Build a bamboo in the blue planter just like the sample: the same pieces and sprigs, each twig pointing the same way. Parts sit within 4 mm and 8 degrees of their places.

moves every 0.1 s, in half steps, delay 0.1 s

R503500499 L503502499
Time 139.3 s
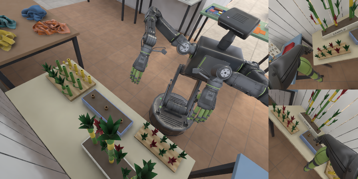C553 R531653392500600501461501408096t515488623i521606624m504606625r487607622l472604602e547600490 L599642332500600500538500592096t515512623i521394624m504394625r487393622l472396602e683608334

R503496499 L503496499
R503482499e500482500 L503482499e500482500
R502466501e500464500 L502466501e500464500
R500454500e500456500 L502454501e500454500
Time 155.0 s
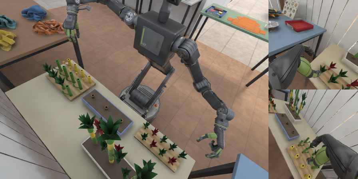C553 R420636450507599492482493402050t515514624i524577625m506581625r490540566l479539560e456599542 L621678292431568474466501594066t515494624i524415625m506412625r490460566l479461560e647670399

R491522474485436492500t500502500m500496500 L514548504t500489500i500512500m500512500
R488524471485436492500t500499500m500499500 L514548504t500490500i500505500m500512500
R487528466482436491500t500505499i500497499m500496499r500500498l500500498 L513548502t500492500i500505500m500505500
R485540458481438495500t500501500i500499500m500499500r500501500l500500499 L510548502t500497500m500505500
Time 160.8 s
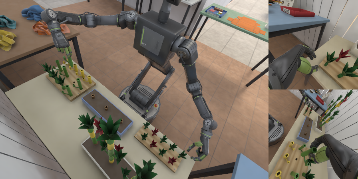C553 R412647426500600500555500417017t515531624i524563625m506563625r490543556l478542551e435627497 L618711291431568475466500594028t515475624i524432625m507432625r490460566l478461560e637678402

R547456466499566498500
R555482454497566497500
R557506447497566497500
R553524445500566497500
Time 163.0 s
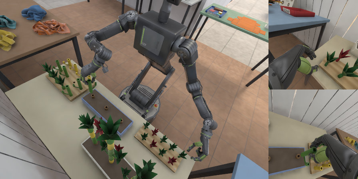C553 R451667384497600499406497466017t515531624i524563625m506563625r490543556l478542551e445642460 L618711291431568475465500594028t515475624i524432625m507432625r490460566l478461560e637678402

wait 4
R500502503
hold
hold
hold
R506514495500502497500 L486504499
R511526491 L470510499
R509526495502502499500 L459516498
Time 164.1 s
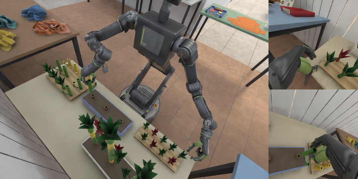C553 R452669384498600499406498467017t515531624i524563625m506563625r490543556l478542551e445643459 L617711291431568475466500594028t515475624i524432625m507432625r490460566l478461560e636678401

R504520499 L455516496
R502518499 L456514495
R500516500 L461512494t500495500i500504500m500504500
R500514503 L469512495
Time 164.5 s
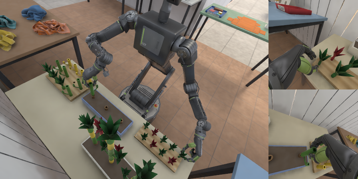C553 R453673383498600500405498468017t515531624i524563625m506563625r490543556l478542551e447645459 L608714290431568475466500594028t515475624i524432625m507432625r490460566l478461560e631681401

R500514503t502512497 L479508494t500495500i500504500m500505500
L489504496t500495500i500504500m500505500
Lt500496500i500504500m500505500
Lt500496500i500504500m500505500
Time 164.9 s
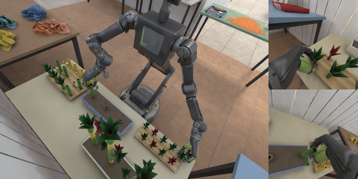C553 R453676383498600500405498468017t515531624i524563625m506563625r490543556l478542551e447646459 L603716289431568475466500594018t515470624i524436625m507437625r490460566l478461560e628682399

Lt500496500i500504500m500505500
Lt500496500i500504500m500505500
Li500504500m499500500
Lt499500500i500505500
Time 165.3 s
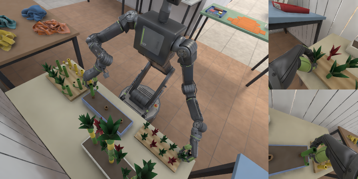C553 R453676383498600500405498468017t516531625i524563625m506563625r490543556l478542551e447646459 L603716289431568475466500594008t515465625i524442625m507443626r490460566l478461560e628682399

Lt500496499i500501500m499503499
Lt500492497i499502498m500505498r500500498l500499499
L500500500t501491497r500500497l501500497
L501486502t501491497i499503498
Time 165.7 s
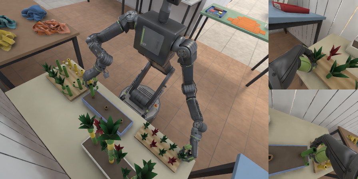C553 R453676383498600500405498468017t516531625i524563625m506563625r490543556l478542551e447646459 L603716289431568475466500594007t515465625i524443626m506443625r490460566l478461560e628682399

L498472501i499504499m500504499r500500497l501499497
L498470501r500500497l501500497
L498476501t500491498m500505498r500500497
L501486502i499505499r500500497l500500498
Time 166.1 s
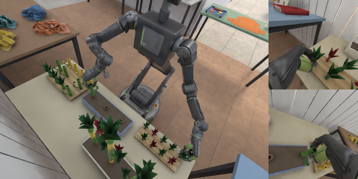C553 R453676383498600500405498468017t516531625i524563625m506563625r490543556l478542551e447646459 L603711289431568475466500594006t516464624i524442625m506444626r490460562l479460556e629681400

Lr500500497l500500498
L498500501t501491497l500500498
Lt501490497r500499498l500499498
Li499505498
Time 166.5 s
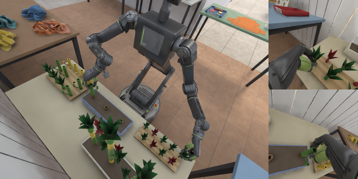C553 R453676383498600500405498468017t516531625i524563625m506563625r490543556l478542551e447646459 L603710289431568475466500594005t515464625i524443626m507444625r491460558l479461553e629681400

Lm499505498
R498504501 L500498500r499499499l500499499
R498510501 L499484490t501489496
R501514502500498500500 L499464474r499499499l500499499
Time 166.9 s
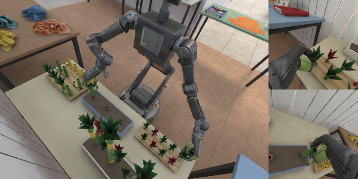C553 R453676383498600499405498468017t516531625i524563625m506563625r490543556l478542551e447646459 L603710289431568475466500594005t516464625i524443625m506444625r490459557l479459552e629681399

R500516500 L499438459r500498499
R498514501500498500500t501509498i500495499m499497499 L500416445
Rt500503500i500498500m500499500 L498402436
Rt500499500i500501500m500501500 L497400434502502499500i499506498m500506497
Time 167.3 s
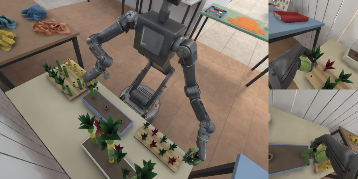C553 R453679383498600499406498467017t516531625i524563625m506563625r490543556l478542551e447647460 L603697280431568475466500594005t516463624i524442625m506444625r490457556l478458551e631677390

Rt500497500i499503500m501503500 L493396438500504497500
R500502503t500495500i500505500m500505500 L482394447499506498500
R500486503t500490499i500510499m500510500r500498504l500500503 L459394467499508498500
R498466501t500492500i500507500m500507501l500499503 L440402491499508498500
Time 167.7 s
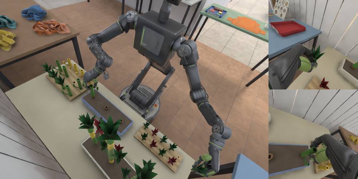C553 R453679383498600500406498466023t515528625i524566626m507566625r490543556l478542551e447647460 L600674266431569477469500595005t516464624i524443625m506444625r490457556l478458551e632666372

R495452504499492498500t500495500m500504500r500498507l501498506 L423420518496508498500
R490450506499482498500t500499500r500499504l500499503e477470517 L410440542499510498500
R473472512500464500500r500500504l500500503 L402456561499510498500
R460496518500444500500i500499500r500500502l500500502 L402468570499510498500
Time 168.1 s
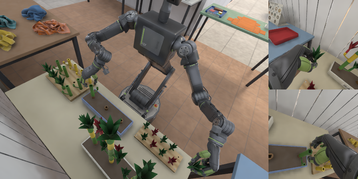C553 R452670383499600499408499460038t515520625i524573625m506573625r490541562l478540556e445643461 L584656268430569481476502597005t516464624i524443625m506444625r490457556l478458551e629662365

R454506520500436500500r500500502 L403476574499510498500
R454508520498434501500r500500502 L403476574497510500500
R454508520497434500500l501500501 L403478574498510501500
R453508522499434498500r500499501 L404480573500510500500
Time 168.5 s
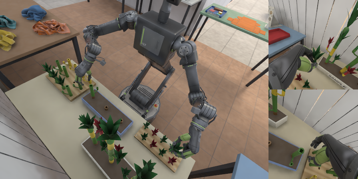C553 R443670387499600500435499424037t515521624i524573625m506573625r490541565l478540558e439639478 L562649284430570485482504598005t516464624i524443625m506444625r490457556l478458551e624665365

R454510520500434500500 L404478573499510498500
R454510520500434500500l500499501 L404478573499510498500
R454510520500434500500 L406480571500510500500
R449510520498438501500 L407480573500510500500
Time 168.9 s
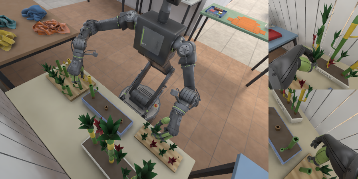C553 R433672391500600501480501402037t515521624i524572625m506573625r490540566l479540559e437635489 L541644300430571489489505599005t516464624i524443625m506444625r490457556l478458551e615667363

R430520517498454501500 L407484576499510498500
R419534513500472500500 L410492579499510498500
R426544499500486500500 L413502583499512498500
R445548484 L416510586498512501500
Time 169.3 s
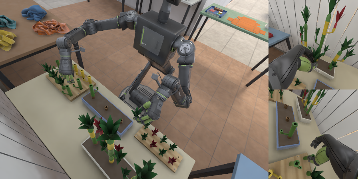C553 R421675394500600500513500401037t515521624i524572625m506573625r490540566l479539560e437635488 L522640315430571493496505600005t516464624i524443625m506444625r490457556l478458551e600667360

R466538479 L423522589498510501500e447516521
R481526484 L428530592500510500500e454518526
R494512492 L436540595500510500500e460524533
L442548596499510498500e468528543
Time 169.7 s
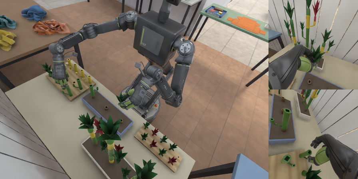C553 R409684391501600500517500402037t515521624i524572625m506573625r490540566l479539560e438638479 L502644337430572498505507600005t516464624i524443625m506444625r490457556l478458551e587670364

L446554595499510498500e476530546
L449560595498510501500e482530550
L452562592498510501500e487524540
L452562595499508498500e485512526
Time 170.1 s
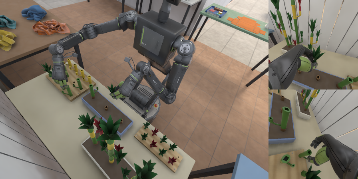C553 R409685391500600500517500402037t515521624i524572625m506573625r490540566l479539560e438638479 L489656358431572502512508599005t516464624i524443625m506444625r490457556l478458551e581677374

L452560592499506498500e479510531
L454558591500506500500e476516546
L460550580e476518549
L469542565e478514542
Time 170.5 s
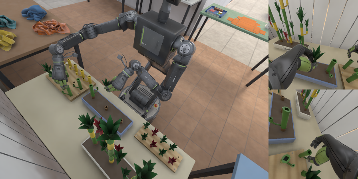C553 R409684391500600500517500401037t515521624i524572625m506573625r490540566l479539560e438638479 L478669379432573505517509598005t516464624i524443625m506444625r490457556l478458551e577680383

L478530545e486508530
L488520529e490504519
L494510515e495502510
hold
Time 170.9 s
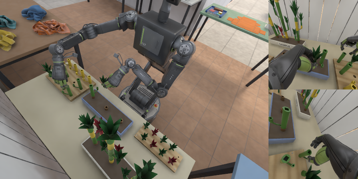C553 R409684391500600500517500401037t515521624i524572625m506573625r490540566l479539560e438638479 L472675390432573506517509598005t516464624i524443625m506444625r490457556l478458551e573682390

Lt500489497
hold
hold
hold
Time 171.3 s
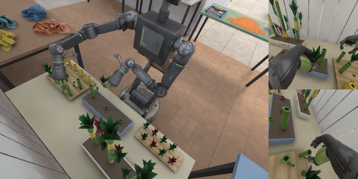C553 R409684391500600500517500401037t515521624i524572625m506573625r490540566l479539560e438638479 L472676391432573506517509598005t516464624i524443625m506444625r490457556l478458551e573682390

hold
R503500497 L504502499
hold
hold
hold
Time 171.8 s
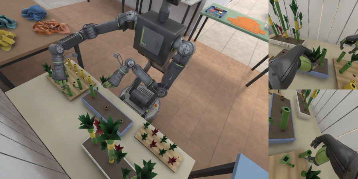C553 R409684390500600500517500401037t515521624i524572625m506573625r490540566l479539560e438638478 L472676390432573506517509598005t515464625i524443625m506444625r490457556l478458551e574683390

R502514499 L486502502
R499530496 L467506501498500501500
R499540496 L457506502
R499538498t500505500i500495500m500496500e505508493 L459506504500498503500
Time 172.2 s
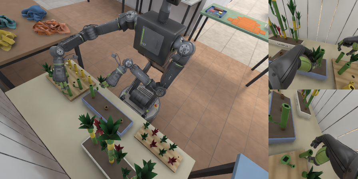C553 R409689390500600500517500402037t515521624i524572625m506573625r490540566l479539560e439639477 L468677391431573505517509598005t515464625i524443625m506444625r490457556l478458551e571682391

R502534499 L469508503500498503500e477488498
R503524500t500505500i500495500m500496500 L481510503e486490486
R503514500t500504500i500494500m500496500 L493512501e494494484
Rt500504500i500495500m500496500 L500514500e501496486
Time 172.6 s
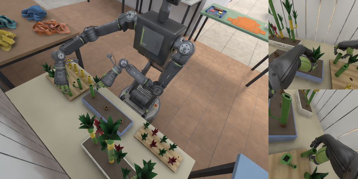C553 R409695389500600500517500402028t515525624i524568625m506569625r490540566l479539560e440641476 L461678391430572505516510598005t515464625i524443625m506444625r490457556l478458551e566680391

Rt500504500i500494500m500496500 L502512499e505498490
R503500500t500504500i500494500m500496500 L503514500
Rt499500500i500499500m500496501
Rm500496500
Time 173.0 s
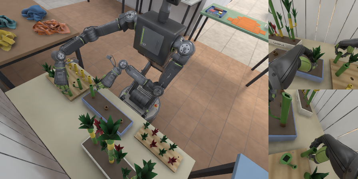C553 R409695389500600500517500402020t515528625i524562626m506564625r490540566l479539560e440641476 L461681391431572505516509598005t515464625i524443625m506444625r490457556l478458551e566679389

Rm500495500
Rt501506499i499495499m500499499
Rt501512497i499493498m500498498r500501498l500501498
R501498502t501510498i499495499m500499499r500500497l501500497
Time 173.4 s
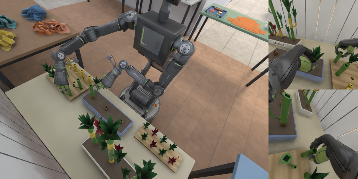C553 R409695389500600500517500402020t515527625i524562626m506561626r490540566l479539560e440642476 L461681391430572505516509598005t515464625i524443625m506444625r490457556l478458551e566679389

R503484500t501510498i499495499m500497499l501500497
R502468499r500500497l501501497
R502464499i499494498r500500497l501500498
R503470500l500500498
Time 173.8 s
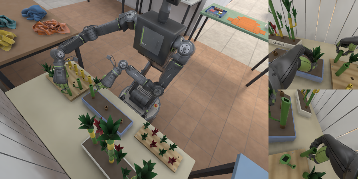C553 R408691389500600500517500401018t515529625i524561626m507562625r490540562l479540556e439640477 L461681391430572505516509598005t515464625i524443625m506444625r490457556l478458551e566679389

R503482500r500500497l500500498
hold
hold
Rr500501498l500501498 L503510500
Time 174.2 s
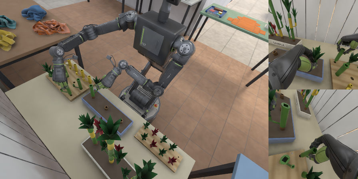C553 R409688389500600500517500401018t515529625i524561626m507562625r490540559l479540554e439639477 L461681391430572505516509598005t515464625i524443625m506444625r490457556l478458551e566679389

L503518500t500492498i499504499m500505498
Lt500497499i500501499m500502499
Rr499501499l500501499 Lt500501500i500499500m500499500
Lt500503500i500497500m500497500
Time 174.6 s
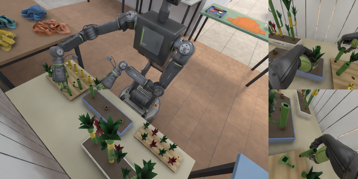C553 R409688389500600500517500401018t515529625i524561626m507562625r490541557l479541552e439639477 L461684391430572505516510598006t515464625i524442625m506444625r490457556l478458551e567680389

Lt500505500i500495500m500494500
Rr500502499 Lt500511499i500488500m500487500r500502504l500501504
Lt500509499i500492500m500490500r500501504l500501503
Lt500505500r500502507l501502506
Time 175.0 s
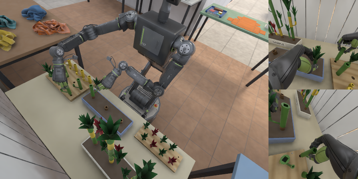C553 R409688389500600500517500401018t515529625i524561626m507562625r490542556l478542551e439639477 L461684391430572505516509598022t515472624i524434625m506435625r490458558l478459553e567680389

Ll500501503
Lr500500503l500500503
Lr500500502l500500502
Lr500500502
L504500499
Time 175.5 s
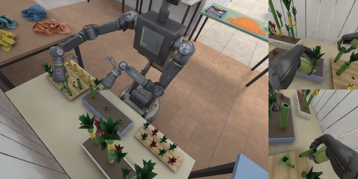C553 R409688389500600500517500401018t515529625i524561626m507562625r490543556l478542551e439639477 L461683391430572505516509598028t515475625i524432625m506432625r490459564l478460558e567680389

L520496499r500500502l501500501
L537488495
L547478484
L551468470e535498468
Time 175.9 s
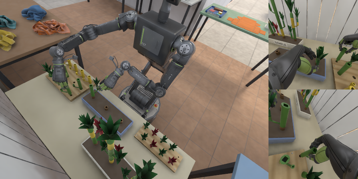C553 R409688389500600500517500401018t515529625i524561626m507562625r490543556l478542551e439639477 L466681390430572505516510598028t515475625i524432625m506432625r490459566l479460559e570681388

L560452450l500501501e538490452
R502496499t502510497 L568438435e543486445
R502478499 L573434428e547480444
R506456498 L572432427e547476444
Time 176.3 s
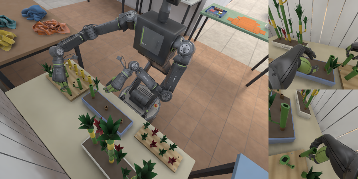C553 R409687389500600500517500401018t515529625i524561626m507562625r490543556l478542551e439639477 L480670378430572505516509598028t515475625i524432625m506432625r490459566l479461560e579679379

R521432490498504501500 L573432428500498500500e543472445
R541418481500510500500 L573430428500496500500e540470448
R570434465500518500500i499493498m499496498 L573430428500494497500e537466453
R592458451500524500500t502511498 L574432427500492497500e535462455
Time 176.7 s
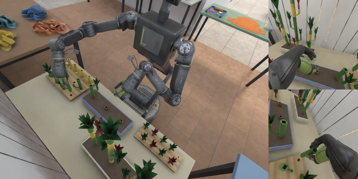C553 R415672386500600500512500401018t515529624i524561626m507562625r490543556l478542551e437634478 L495655362430572504514509599028t515475625i524432625m506432625r490459566l479461560e589673367

R605480445499528498500t502512497i499492498m499495498 L573432428502490499500e534460456
R611492443497528500500t502513497 L572432427502488499500e532458457
R613496442497528500500 L572430427502488499500
R609496443499528498500i498492497 L574434427502490499500
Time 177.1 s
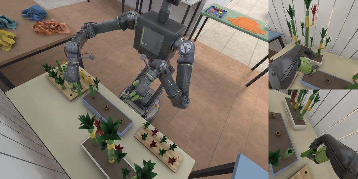C553 R438668374499600499491499400017t515529625i525561626m506561625r490543556l478542551e437633474 L511639345431572499507508599028t515475625i524432625m506432625r490459566l479461560e596664358

R609496443500528500500 L578442429502490499500
R609496443500528500500 L584452429500490497500e570452475
R607496444498528501500 L592470433500490497500e599454490
R608498445498528501500 L602492438502488499500e604476515
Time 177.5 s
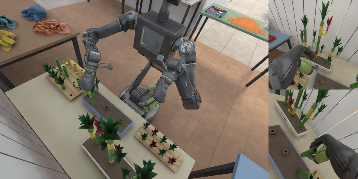C553 R461667360498600499470498405017t515529625i524561626m506561625r490543556l478542551e443636458 L529627329432573495500507600028t515475625i524432625m506432625r490459566l479461560e608655351

R610498444498528501500 L602518448502490499500e600506541
R607498444500528500500 L600542457502490499500e588528562
R605496445500526500500t502511497m501497499 L595560467502490499500e571546578
R602498448498526501500t501509498i498493498m501498499e587484414 L590574476502490499500
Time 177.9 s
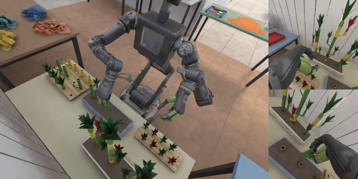C553 R485667347497600498451497413017t515529625i524561626m506561625r490543556l478542551e457636437 L552633317433574491492505600028t515475625i524432625m506432625r490459566l479461560e630655359

R590500455498520501500e575472431 L587582482502490499500
R573504465500512500500e558460448 L585584483502488499500
R543514480t501511497m500497499e532466470 L585584483502488499500
R516522491t502512497i499492498m500496499e511482488 L585586483502490499500
